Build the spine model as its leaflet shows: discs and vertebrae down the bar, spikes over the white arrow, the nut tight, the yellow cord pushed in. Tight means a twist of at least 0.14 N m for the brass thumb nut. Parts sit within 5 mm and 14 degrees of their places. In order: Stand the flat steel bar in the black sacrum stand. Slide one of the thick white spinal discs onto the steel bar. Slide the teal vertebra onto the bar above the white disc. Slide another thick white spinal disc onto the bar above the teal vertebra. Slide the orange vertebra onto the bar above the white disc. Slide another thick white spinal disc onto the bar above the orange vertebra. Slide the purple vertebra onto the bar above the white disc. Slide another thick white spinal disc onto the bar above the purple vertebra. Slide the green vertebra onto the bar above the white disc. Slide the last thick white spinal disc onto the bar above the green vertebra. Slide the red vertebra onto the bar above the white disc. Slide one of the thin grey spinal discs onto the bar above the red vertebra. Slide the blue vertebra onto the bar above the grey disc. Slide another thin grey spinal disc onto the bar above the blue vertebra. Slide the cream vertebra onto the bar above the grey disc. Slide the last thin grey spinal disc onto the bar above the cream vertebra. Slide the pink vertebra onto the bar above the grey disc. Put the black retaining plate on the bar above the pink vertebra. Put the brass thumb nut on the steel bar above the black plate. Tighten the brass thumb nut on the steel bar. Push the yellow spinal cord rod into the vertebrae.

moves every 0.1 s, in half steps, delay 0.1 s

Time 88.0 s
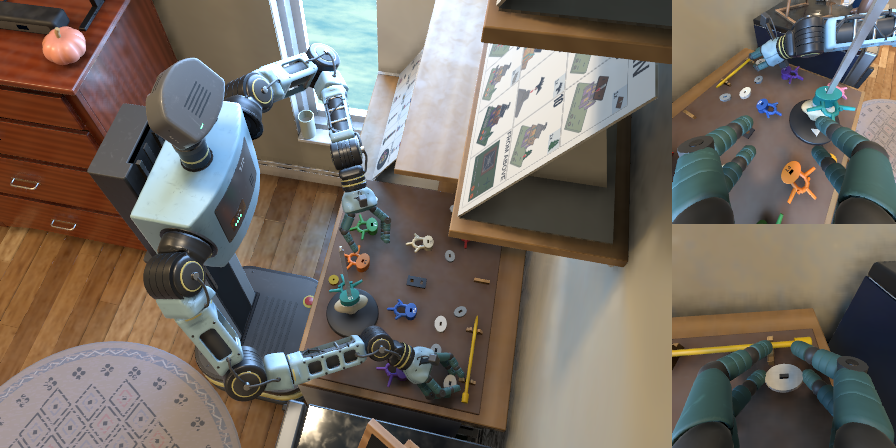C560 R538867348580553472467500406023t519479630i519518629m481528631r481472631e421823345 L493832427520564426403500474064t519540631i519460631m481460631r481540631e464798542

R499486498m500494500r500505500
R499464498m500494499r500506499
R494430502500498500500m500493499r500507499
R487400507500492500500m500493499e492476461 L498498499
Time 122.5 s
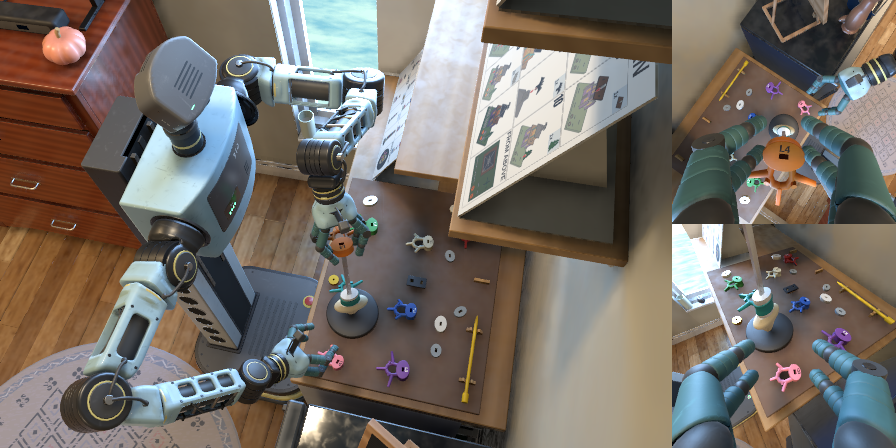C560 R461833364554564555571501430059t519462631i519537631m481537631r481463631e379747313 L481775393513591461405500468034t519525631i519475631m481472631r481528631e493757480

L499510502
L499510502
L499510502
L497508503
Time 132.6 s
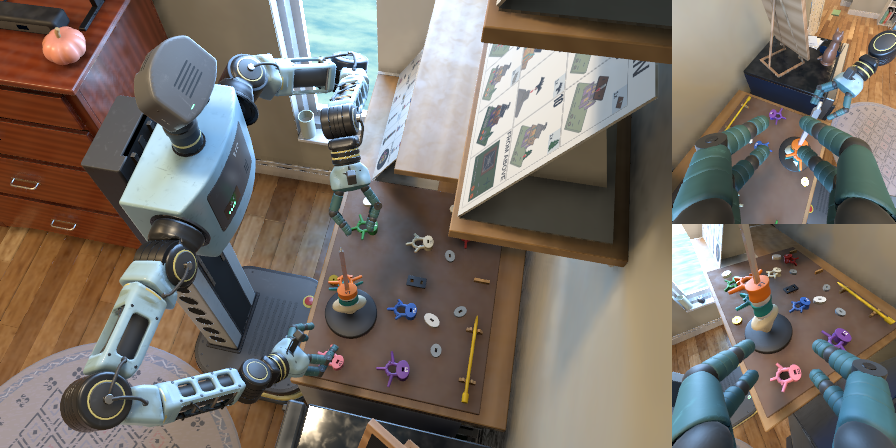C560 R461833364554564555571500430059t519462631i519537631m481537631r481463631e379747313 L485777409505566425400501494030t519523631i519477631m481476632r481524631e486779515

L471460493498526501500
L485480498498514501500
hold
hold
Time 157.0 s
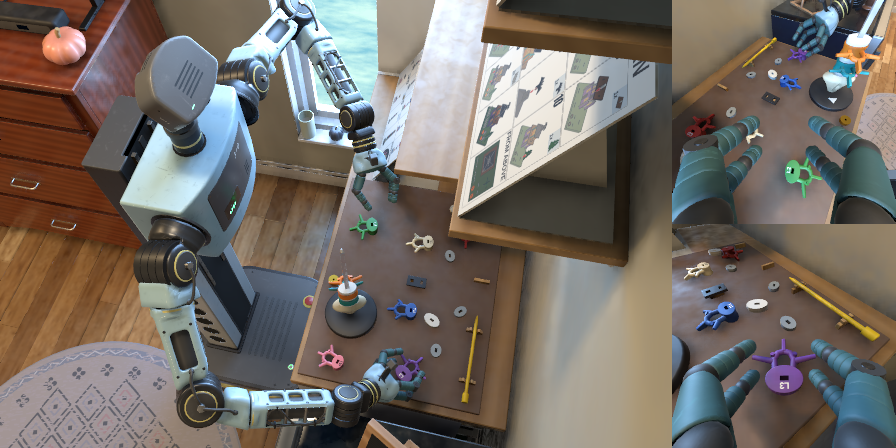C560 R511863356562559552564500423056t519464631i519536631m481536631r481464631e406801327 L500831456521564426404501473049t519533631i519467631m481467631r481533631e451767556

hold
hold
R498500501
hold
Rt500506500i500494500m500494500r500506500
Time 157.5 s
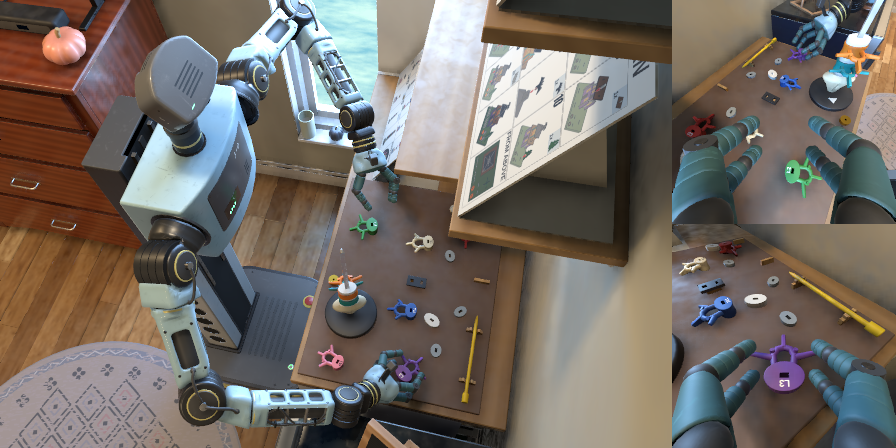C560 R511864356562559551564500423056t519464631i519536631m481536631r481464631e406801328 L500831456521564426404501473049t519533631i519467631m481467631r481533631e451767556

Rt500501500i500498500m500498500r500502500
Rt500505499i500492499m500492499r500508499
Rt500505500i500495500m500495500r500505500
Ri500495500m500495500r500505500
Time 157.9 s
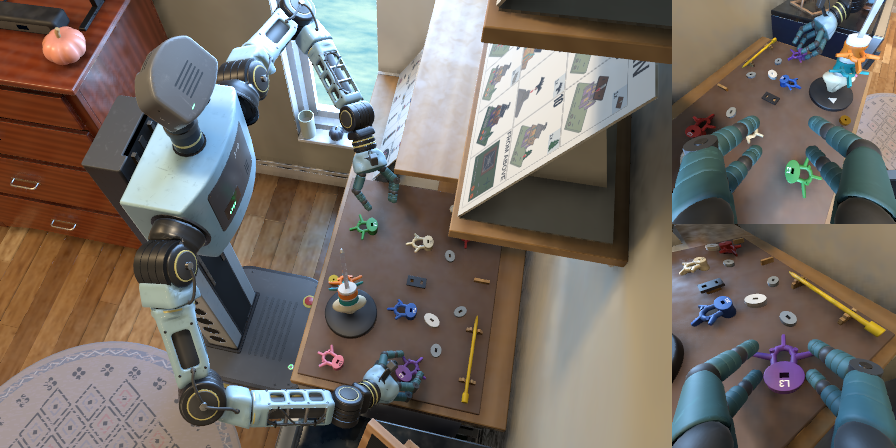C560 R511864356562559551564500423045t519468631i519530631m481530631r481470631e406801328 L500831456521564426404501473049t519533631i519467631m481467631r481533631e451767556

Rt500505500i500495500m500495500r500505500
Rt500505500i500495500m500501500r500499500
Rt500503499i500495499m500495499r500505499
Rt500505499i500492498m500490498r500510498
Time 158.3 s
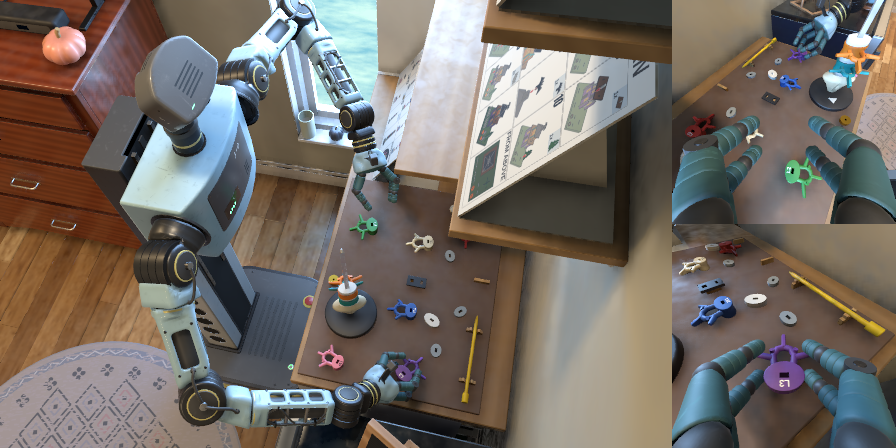C560 R511864356562559551564500423035t519474631i519525631m481530631r481471631e406801328 L500831456521564426404501473049t519533631i519467631m481467631r481533631e451767556

Rt500506498i500489497m500485497r500515497
Rr500514497
Ri500494498m500487497
Rt500496502i500508502m500496500r500503500
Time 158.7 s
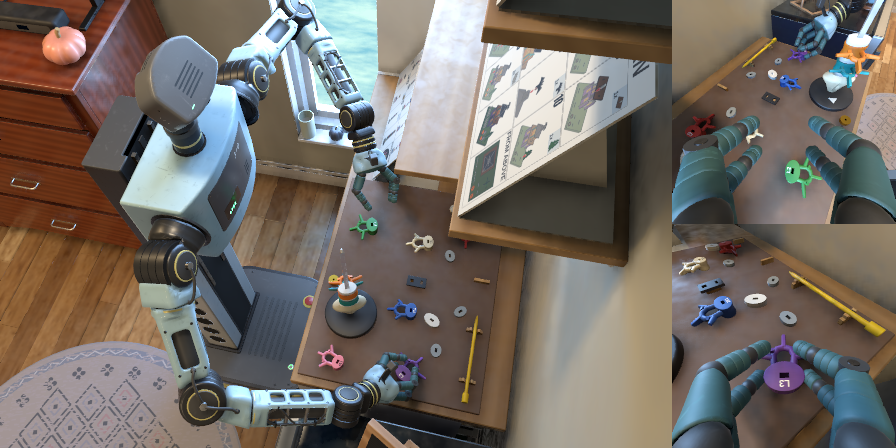C560 R511864356562559551564500423019t519480629i519515628m481528631r481472631e406801328 L500831456521564426404501473049t519533631i519467631m481467631r481533631e451767556

Ri500509503r500504500
R498494501m500495500r500505500
R498476501m500493500r500506500
R498452501r500507499
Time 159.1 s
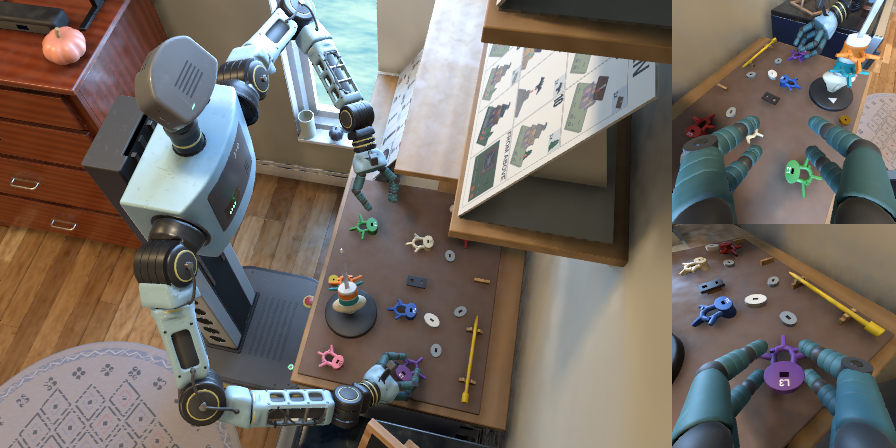C560 R511863356562559551564500423032t519476631i519524631m481529632r481471632e406801327 L500832456521564426404501473049t519533631i519467631m481467631r481533631e451767556

R494418500500496500500m500492499r500508499e486454462
R484390500500492500500m500491499r500509499e480438454
R465374501500482500500m500491498r500509498e469430452
R445372502502474499500m500490498r500510498e462428456
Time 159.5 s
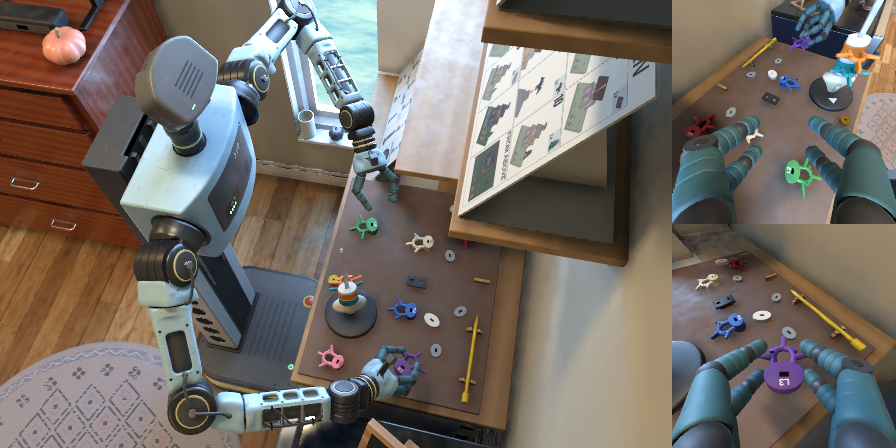C560 R508846356560560553567499426032t519475631i519524631m481528632r481472632e402791320 L500831455521564426404501473049t519533631i519467631m481467631r481533631e451767556

R433374503502466499500m500489498r500511498
R429376504502464499500m500489497r500511497
R429374504502464499500m500488497r500512497
R429374506502462499500m500487497
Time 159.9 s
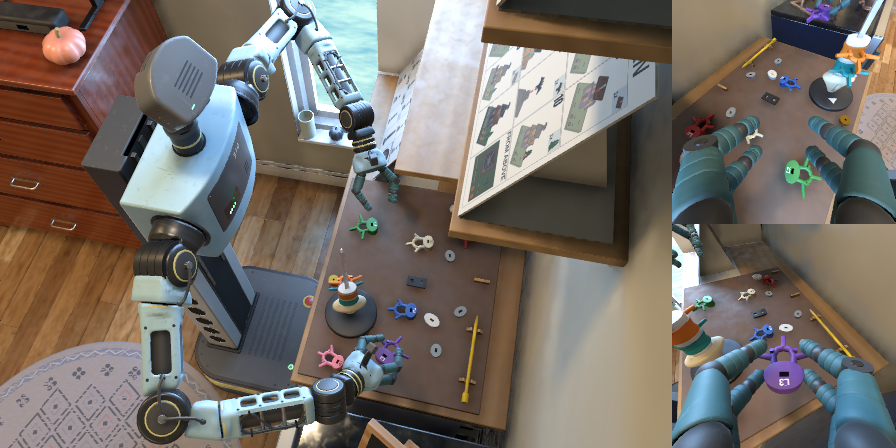C560 R496824356549559564580499440033t519475631i519524631m481528632r481472632e394777313 L500831455521564426404501473049t519533631i519467631m481467631r481533631e451767556

R435372511502460499500m500487497r500513497
R441372518502456499500m500486497r500514497
R448370530502452499500m500486496r500514496
R457368540502448501500m500485496r500515496
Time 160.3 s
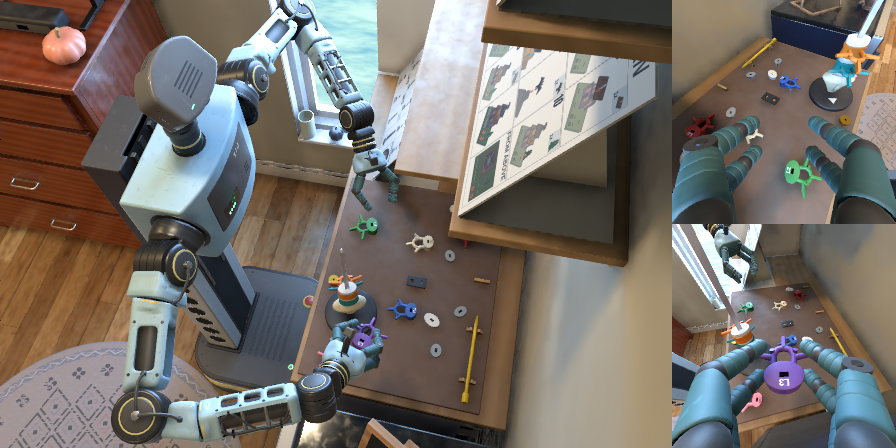C560 R485802360532559574592499461033t519475631i519524631m481528632r481472632e392767311 L500831455521564426404501473049t519533631i519467631m481467631r481533631e451767556

R470370553502444501500r500516496e574536508
R484376564502440499500m500484496e612544516
R496386573502440499500m500484495r500517495
R505398575500442500500m500483495
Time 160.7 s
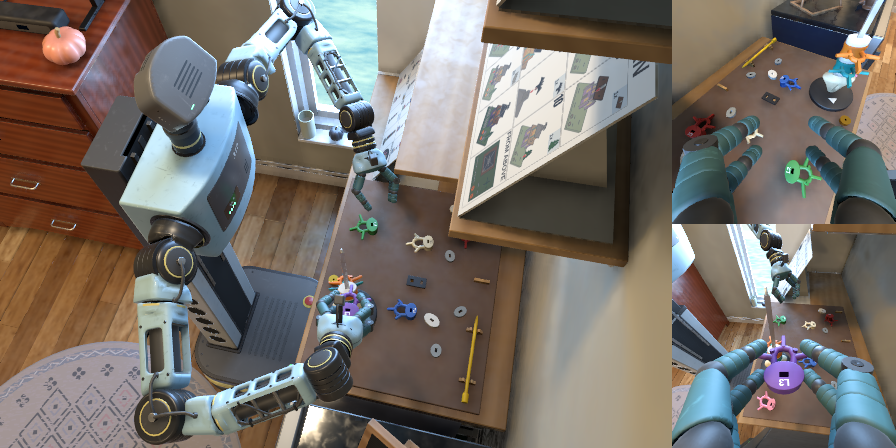C560 R481780370505559581600499494033t519475631i519524631m481528632r481472632e407774313 L500831455521564426404501473049t519533631i519467631m481467631r481533631e451767556

R506420564500452500500r500518495
R505442550500466500500m500482495
R501468529500482500500r500519495
Rm500481494r500519494
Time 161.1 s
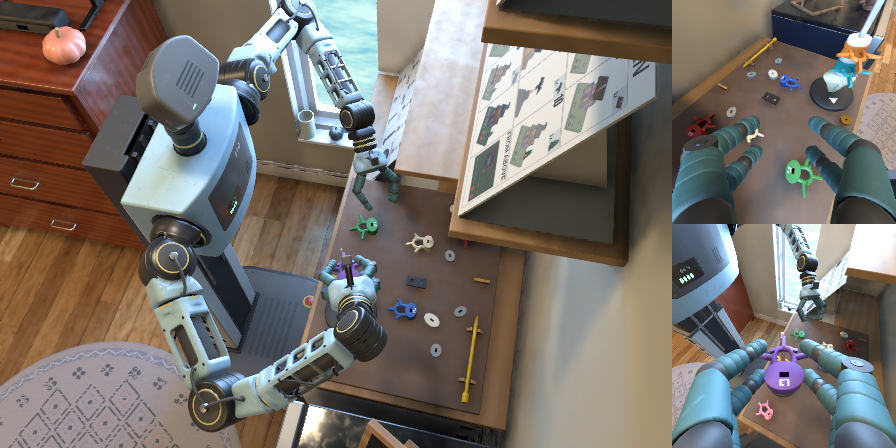C560 R482769379486559579598500518033t519475631i519524631m481528632r481472632e425774319 L500832456521564426404501473049t519533631i519467631m481467631r481533631e451767556

R496496501502498499500m500480494r500520494
hold
Rm500479494r500521494
Rm500479493r500521493
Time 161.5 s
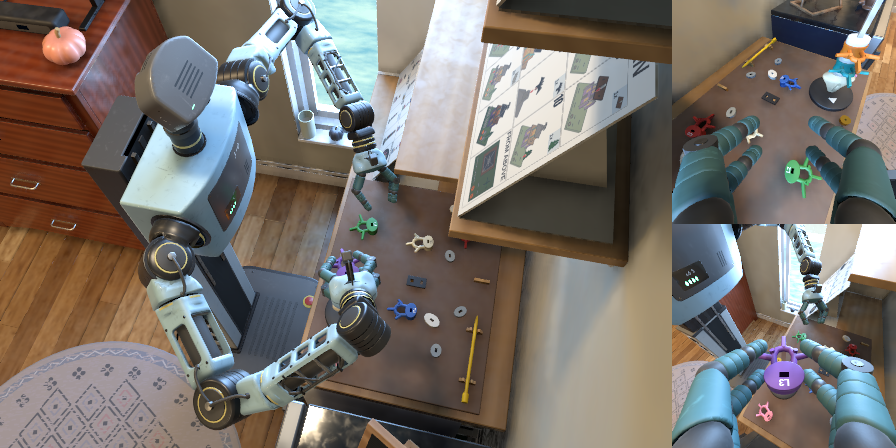C560 R482768379485559579598500519033t519475631i519524631m481527631r481472632e426774319 L500831456521564426404501473049t519533631i519467631m481467631r481533631e451767556

R497498503m500478493r500522493
R495500512
R492500527m500477493r500523493
R489502546500502500500
R485504562m500476492r500524492
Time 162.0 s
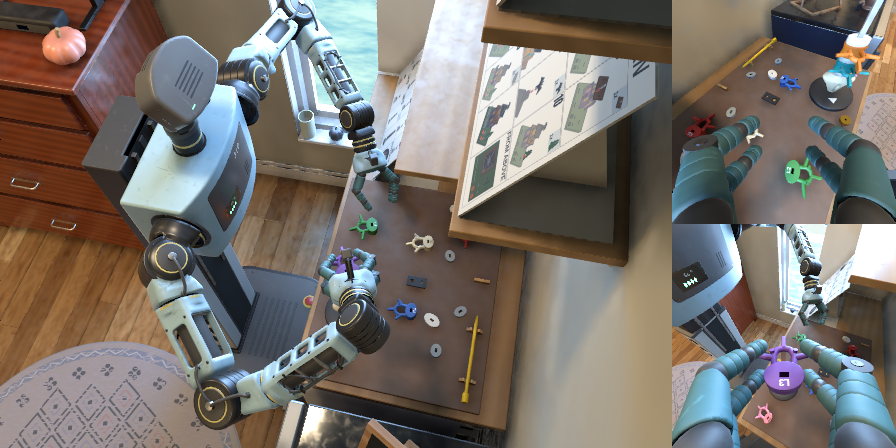C560 R482768382485559579598500519033t519475631i519524631m481527631r481473631e427775320 L500831455521564426404501473049t519533631i519467631m481467631r481533631e451767556

R485504568499504498500
R484504564m500475492r500525492
R486504551
R489502538500502500500m500474491r500526491
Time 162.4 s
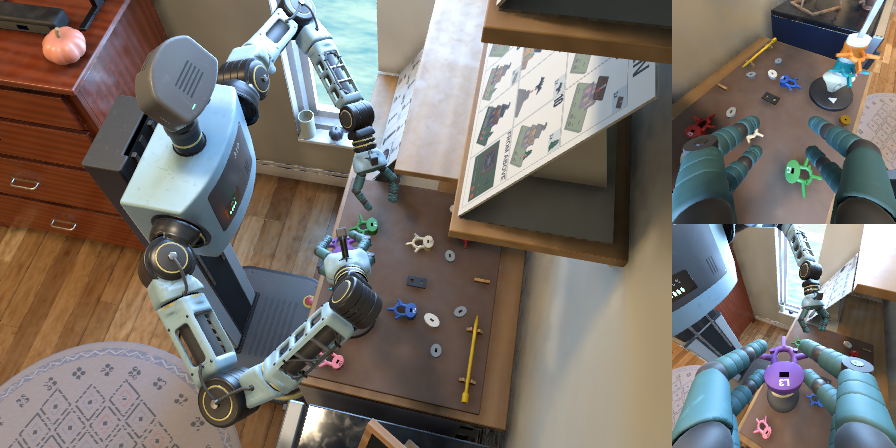C560 R479769394487559579599499517033t519475631i519524631m481527631r481473631e428776321 L500831456521564426404501473049t519533631i519467631m481467631r481533631e451767556

R493500520
Rm500473491r500527491
hold
Rm500472490r500528490
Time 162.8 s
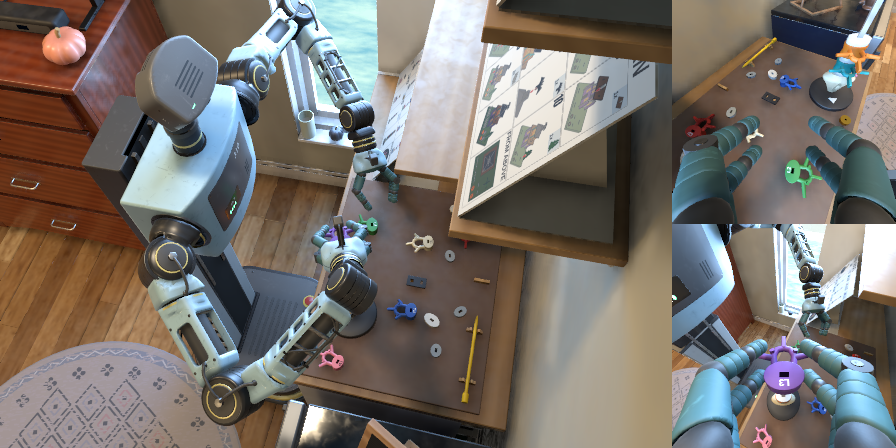C560 R479770398487560579599499516033t519475631i519524631m481527631r481473631e429776322 L500831456521564426404501473049t519533631i519467631m481467631r481533631e451767556

hold
R498500501r500529490
Rm500471490
R498502501m500471489r500530489
R498504499m500470489
R498506499
R498508499m500469488r500531488
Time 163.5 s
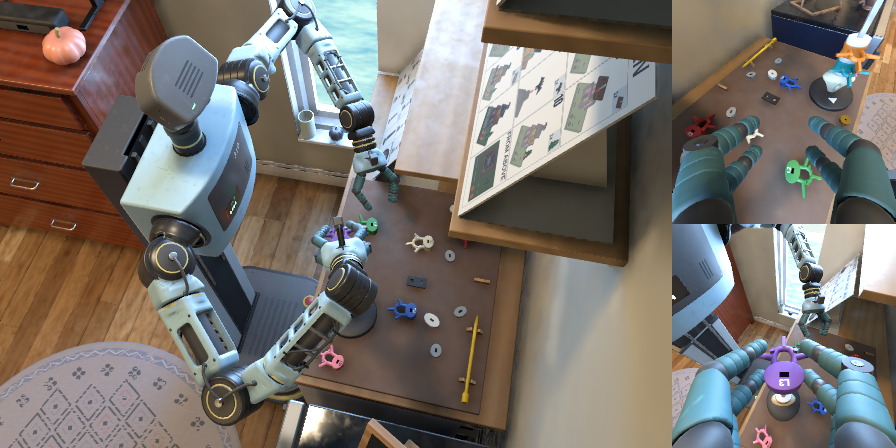C560 R479770398487559579599499516033t519475631i519524631m481527631r481473631e428777321 L500832456521564426404501473049t519533631i519467631m481467631r481533631e451767556

R498510499
R498510499m500468488r500532488
R498512499
R498512499m500468487r500532487
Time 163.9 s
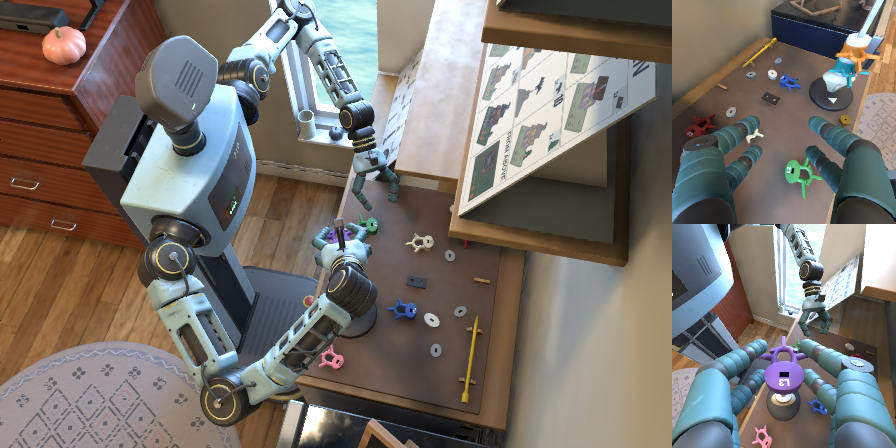C560 R479772397487559579599499516033t519475631i519524631m481527631r481473631e428778321 L500831456521564426404501473049t519533631i519467631m481467631r481533631e451767556

R498512501m500467487r500533487
R498510501
R496510501r500534487
R496512499m500466486r500534486
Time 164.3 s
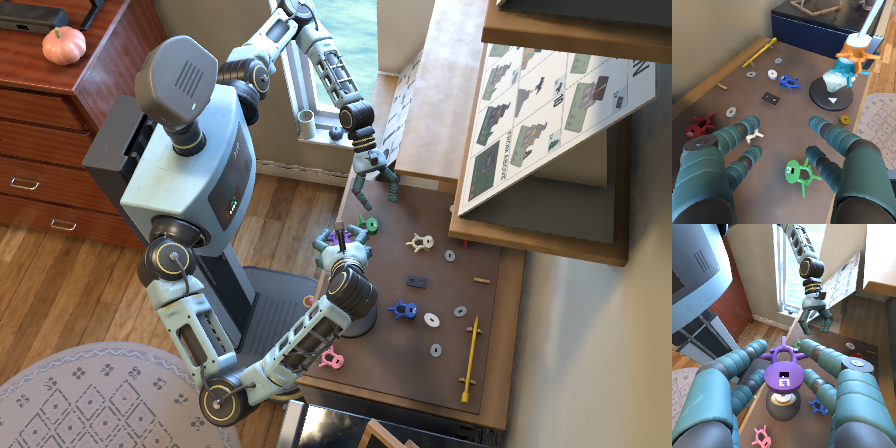C560 R479774397487559579599499516033t519475631i519524631m481527631r481473631e427778321 L500832456521564426404501473049t519533631i519467631m481467631r481533631e451767556

R496512499
R498510499m500465486
R498510501m500465485r500535485
R498508501m500464485
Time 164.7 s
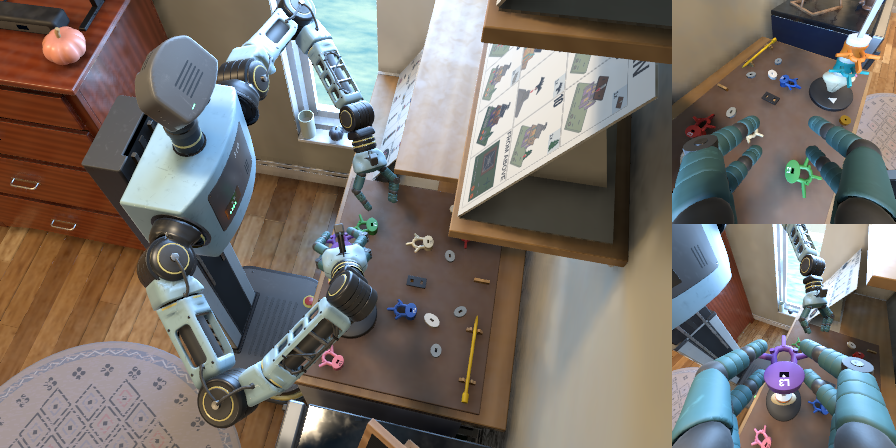C560 R479777397487559579599499516033t519475631i519524631m481527631r481473631e426779321 L500831456521564426404501473049t519533631i519467631m481467631r481533631e451767556

Rr500536485
Rr500536484
Rm500463484
Rr500537484
hold
Rm500462483r500537483
R498504501r500538483
R498524501m500461483
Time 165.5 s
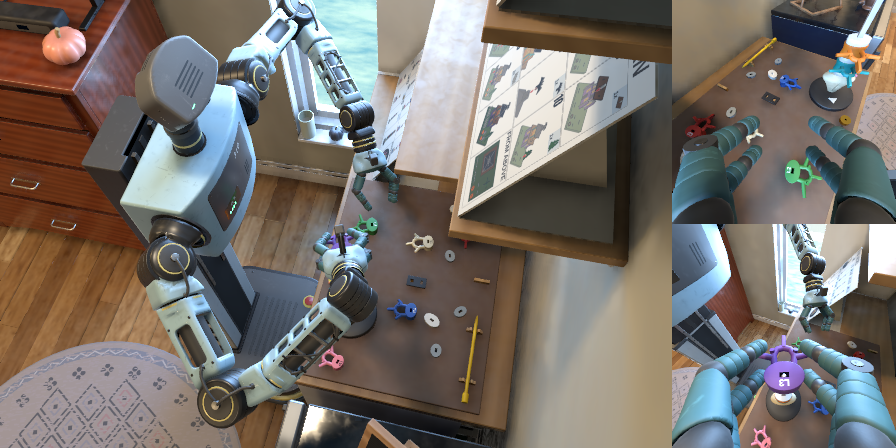C560 R479777397487560579599499516033t519475631i519524631m481527631r481473631e426780321 L500831456521564426404501473049t519533631i519467631m481467631r481533631e451767556

R496552501m500461482r500538482
R497590503r500539482
R497620503m500460482e465534501
R497642503e462538504
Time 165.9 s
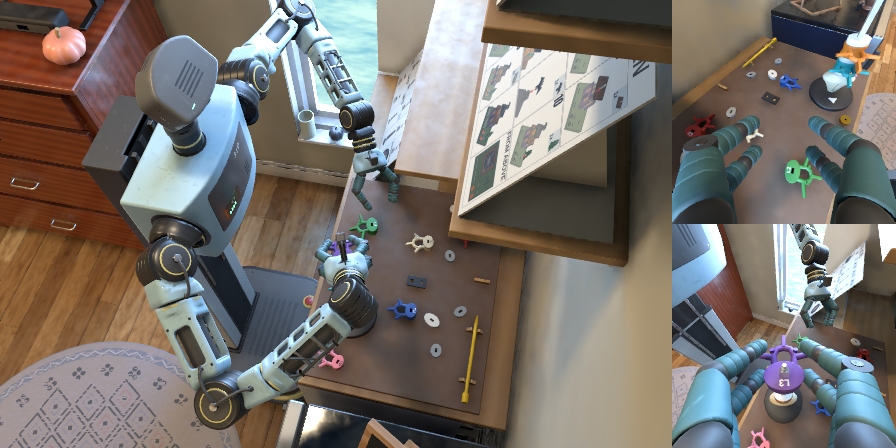C560 R479791398487559580599499516033t519475631i519524631m481527631r481473631e421784321 L500831456521564426404501473049t519533631i519467631m481467631r481533631e451767556

R497648503e467538507
R495636503
R497612503
R496574501
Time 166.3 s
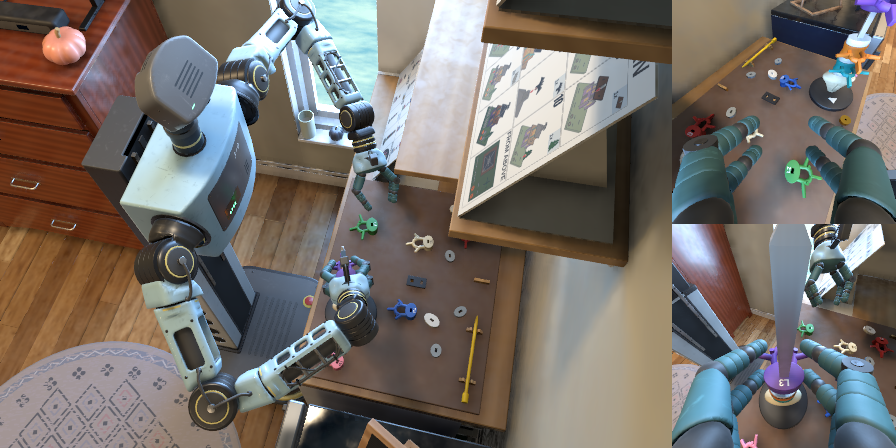C560 R478816399487559580599499517033t519475631i519524631m481527631r481473631e416791323 L500832456521564426404501473049t519533631i519467631m481467631r481533631e451767556

R498542501
R498518501
hold
hold
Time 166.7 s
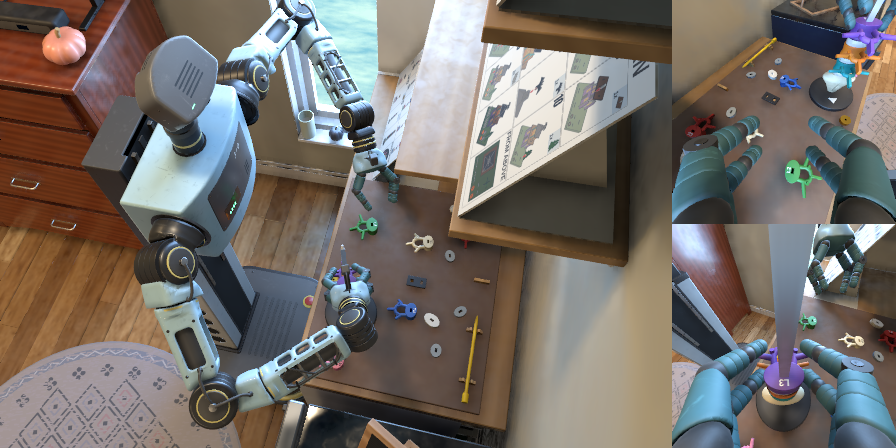C560 R478821399487559579599499516033t519475631i519524631m481527631r481473631e416792324 L500831456521564426404501473049t519533631i519467631m481467631r481533631e451767556

hold
Rt500494500i500506500m500466484r500535484
Rt500486500i500514500m500473489r500527489
Rm500475490r500525490
Rm500477490r500523490
Rm500479491r500522491
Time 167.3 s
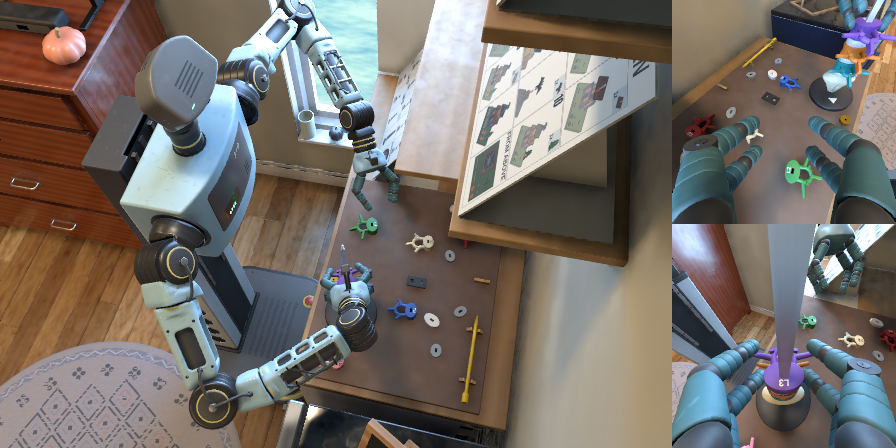C560 R478821399487559579599499516056t519463631i519535631m481527631r481472631e416792324 L500831456521564426404501473049t519533631i519467631m481467631r481533631e451767556

Rm500481492r500520492
Rm500483494r500518494
Rm500485495r500516495
Rm500487496r500515496
Rm500489497r500513496
Rm500490498r500511497
Rm500492499r500509498
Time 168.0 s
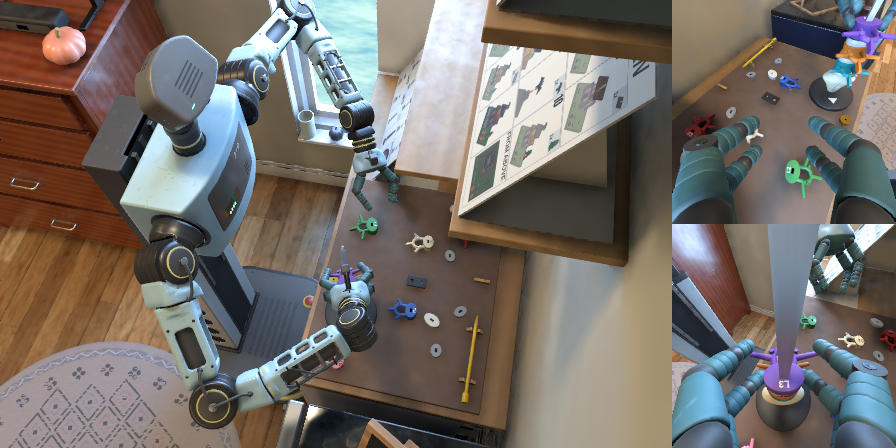C560 R478821399487559579599499516060t519462631i519538631m481528630r481472630e416792324 L500831456521564426404501473049t519533631i519467631m481467631r481533631e451767556

Rm500494499r500507498
Rm500496499r500505499
Rm500498500r500503500
Rm500499500r500502500
Rm500501500r500500501
Rm500503501r500499501
Rm500504501r500497501
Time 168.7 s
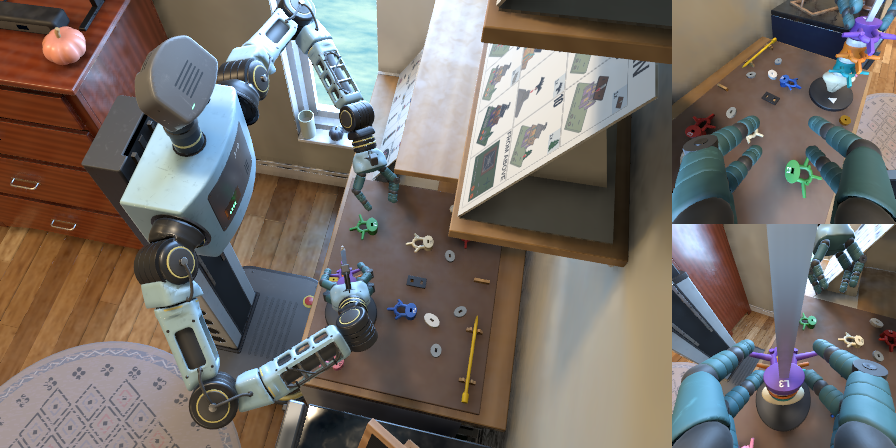C560 R478821399487559579599499516060t519462631i519538631m481529630r481470630e416792324 L500831456521564426404501473049t519533631i519467631m481467631r481533631e451767556

Rm500506501r500496500
Rm500507500r500494500
Rr500494500
R497498497m500504500r500495500
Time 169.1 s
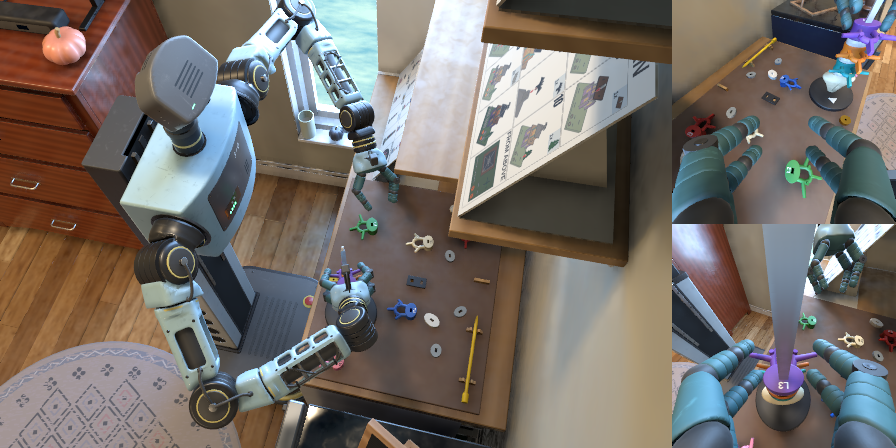C560 R479821399487559579599499516060t519462631i519538631m481535631r481466631e416792324 L500831456521564426404501473049t519533631i519467631m481467631r481533631e451767556

R501488479
R507478457r500498500
R521470428500504500500
R535474410500512500500
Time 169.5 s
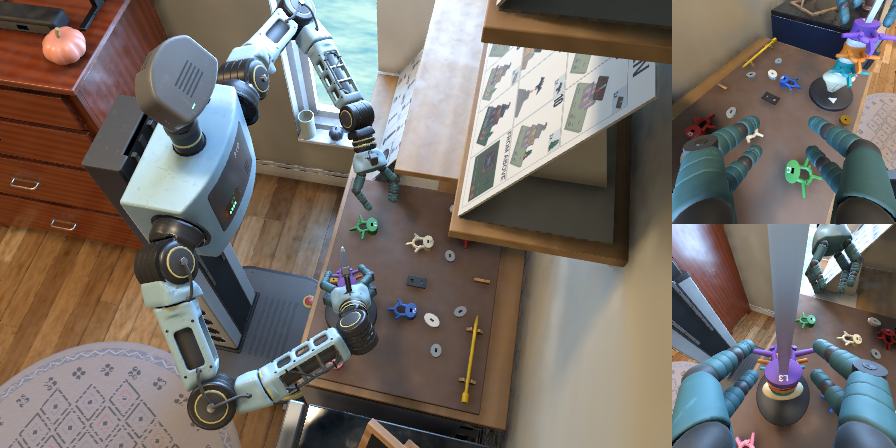C560 R479819394488560579599499516060t519462631i519538631m481538631r481462631e415790322 L500831456521564426404501473049t519533631i519467631m481467631r481533631e451767556

R559508416498526501500
R583548437496542501500
R599580460494550502500
R608592478494554502500
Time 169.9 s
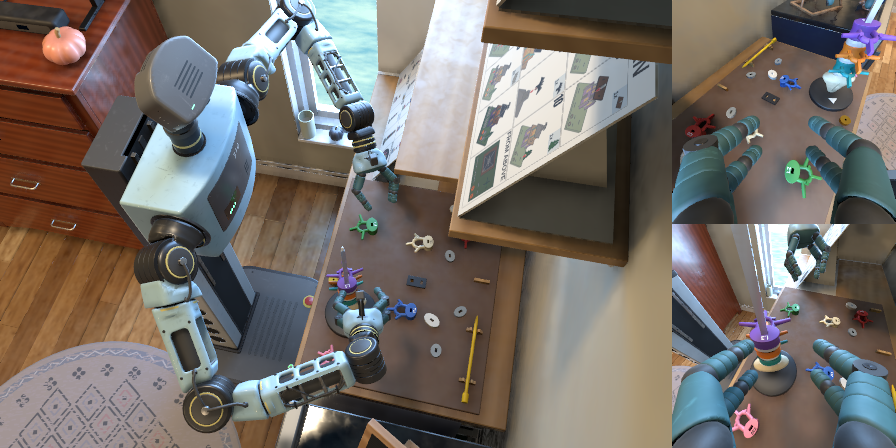C560 R491822380501560580600500499060t519461631i519538631m481538631r481462631e416791323 L500831455521564426404501473049t519533631i519467631m481467631r481533631e451767556

R610592500494556502500
R610590519492556500500
R609586538492554500500e548530550
R608582550492552500500
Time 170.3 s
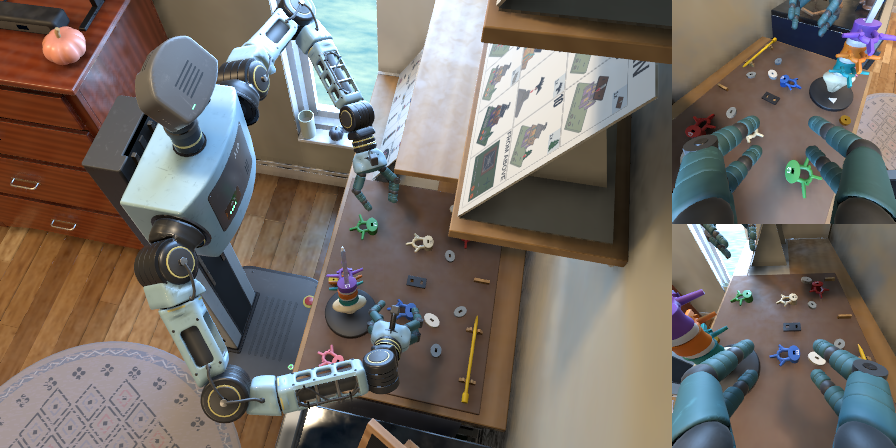C560 R512838380525563574594502467060t519461631i519538631m481538631r481462631e424797331 L500831456521564426404501473049t519533631i519467631m481467631r481533631e451767556

R602574558494548500500
R592566559493544498500
R571552550495534497500
R551536538495526497500
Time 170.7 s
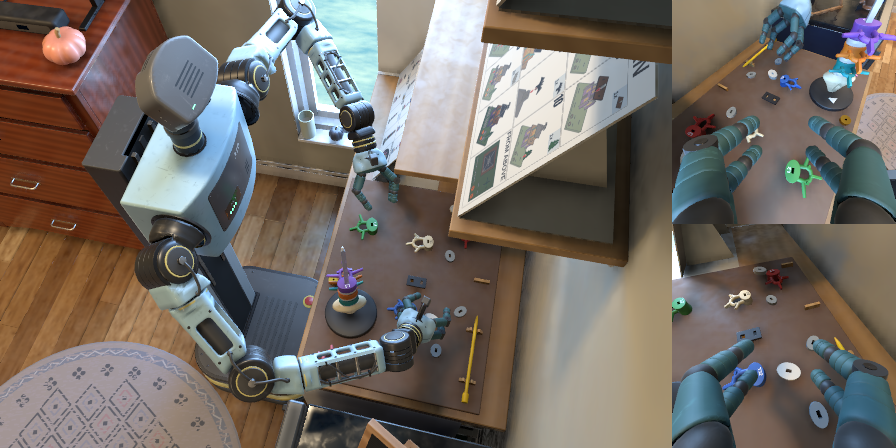C560 R530852390543565563582501443060t519461631i519538631m481538631r481462631e434801342 L500832456521564426404501473049t519533631i519467631m481467631r481533631e451767556

R528518522
R511508510
hold
hold
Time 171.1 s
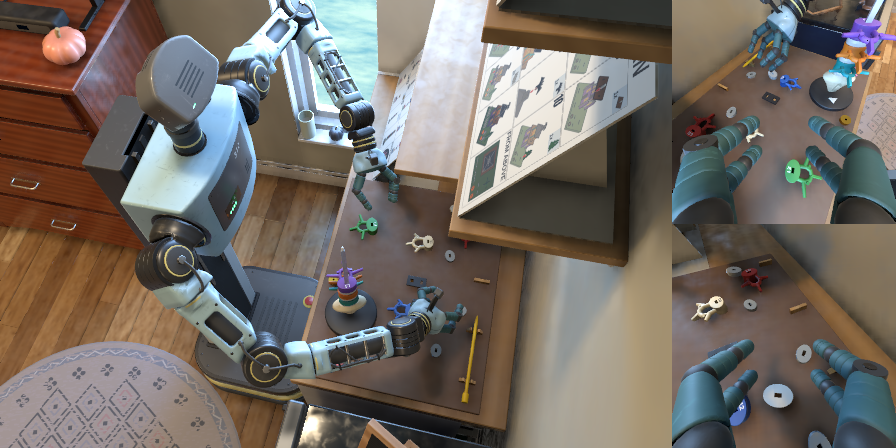C560 R536855393548566558577500436060t519461631i519538631m481538631r481462631e436801346 L500832456521564426404501473049t519533631i519467631m481467631r481533631e451767556

hold
R498522501t500502500i500497500m500497500r500503500
R498544501t500506499i500491499m500491499r500509499
R498556501t500502500i500497500m500497500r500503500
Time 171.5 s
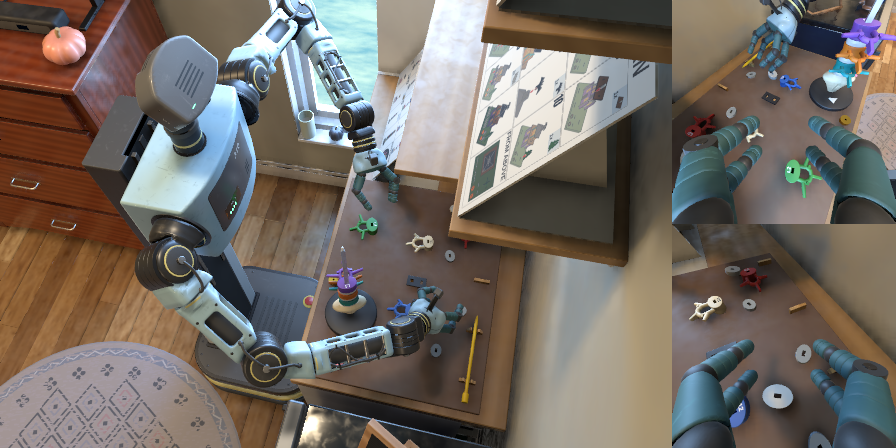C560 R536857393549566558577499436059t519462631i519537631m481537631r481463631e436802347 L500832456521564426404501473049t519533631i519467631m481467631r481533631e451767556

R498550499t500506499i500492499m500492499r500508499
R498534494500502500500t500499500i500502500m500502500r500498500
R499520490
R501508481r500496501
